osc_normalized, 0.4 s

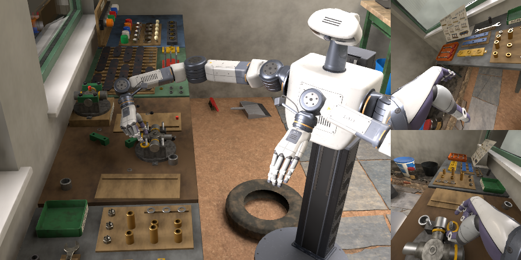R 428 -596 119, -26 43 -87, 85 52 1, 30, tips 15 15 124, 15 78 126, 6 43 74, -10 40 66, -22 39 59. L 476 74 302, 0 0 -100, -100 0 0, 96, tips 15 12 123, 21 -106 124, 4 -106 125, -13 -107 122, -28 -104 102. Base. Camera 1435 559 1085, -64 -56 -52, -66 75 1

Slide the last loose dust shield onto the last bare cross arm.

[-0.001, -0.003, -0.171, -0.009, 0.009, -0.012, 0.36, 0.000, 0.000, 0.000, 0.000, 0.000, 0.000, 0.000, 0.000, 0.000, 0.000, 0.000, 0.000, 0.000, 0.000, 0.000, 0.000, 0.000, 0.000, 0.000, 0.000, 0.000, -1.00, 0.000, 0.000, 0.000, 0.000, 0.000, 0.000, 0.000, 0.000, 0.000, 0.000, 0.000, 0.000, 0.000, 0.000, 0.000, 0.000, 0.000, 0.000]
